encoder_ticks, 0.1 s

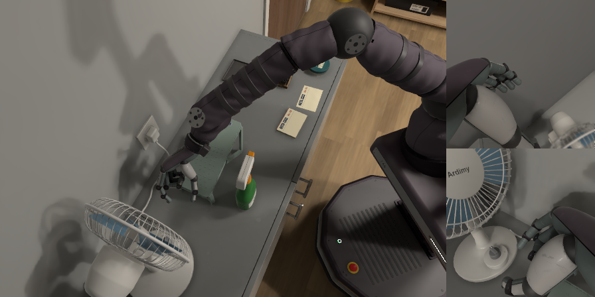R joints 9 43 -3 75 46 21 -24, 773 -236 144, 21 64 -74, 95 -31 0, 30, tips 15 10 140, 15 75 140, 7 35 80, -9 32 70, -22 32 63. L joints 88 38 103 139 17 -43 11, 588 184 347, 70 -70 -13, -71 -69 -10, 114, tips 15 24 137, 21 -109 141, 4 -109 140, -13 -110 136, -28 -111 118. Torso joints 522. Camera 689 104 1006, -8 -46 -89, -94 32 -8
2146,2537,2018,2900,2569,2287,1780,30,15,10,140,15,75,140,7,35,80,-9,32,70,-22,32,63,3048,2482,3215,3629,2246,1556,2175,114,15,24,137,21,-109,141,4,-109,140,-13,-110,136,-28,-111,118,522

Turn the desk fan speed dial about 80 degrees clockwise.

2089,2652,1969,2768,2499,2318,1845,30,15,9,140,15,75,140,7,35,80,-9,32,70,-22,32,63,3048,2482,3216,3630,2245,1556,2175,114,15,24,137,21,-109,141,4,-109,140,-13,-110,136,-28,-111,118,522
